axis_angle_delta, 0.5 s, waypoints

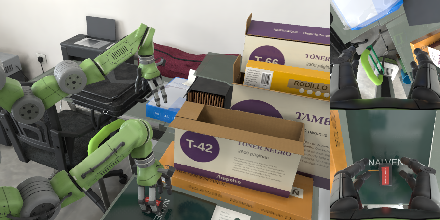R 512 -158 800, 20 -20 -96, -71 -71 0, 71, tips 18 -43 147, 18 44 146, -18 43 146, -18 -44 146. L 635 262 939, 7 -4 -100, 29 -96 5, 126, tips 18 74 147, 18 -74 147, -18 -74 147, -18 74 147. Camera 274 -805 1562, 31 79 -52, 93 -37 0

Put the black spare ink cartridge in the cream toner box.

right position: 0.1 0.0 -0.3; rotation: 0.42 -0.88 0.22 0.1; gripper: 7.2; thumb: 0.0 0.0 0.0; index: 0.0 0.0 0.0; middle: 0.0 0.0 0.0; ring: 0.0 0.0 0.0
left position: 0.0 0.0 0.0
